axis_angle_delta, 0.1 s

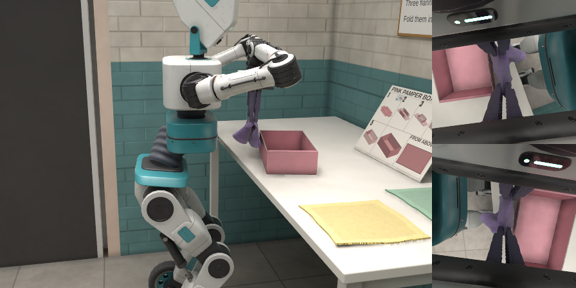R 269 -91 163, -2 9 -100, 99 -11 -3, 7. L 279 -3 163, -4 -8 -100, -99 11 3, 8. Base. Camera -73 -1754 536, 12 96 -27, 99 -12 1

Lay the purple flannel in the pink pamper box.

right position: 3.1 -0.4 -2.3; rotation: 0.11 0.99 -0.12 4.3; gripper: 0.6
left position: 3.1 -0.4 -2.4; rotation: 0.17 0.97 -0.14 4.0; gripper: 0.4
base: 0.0 0.0 0.0
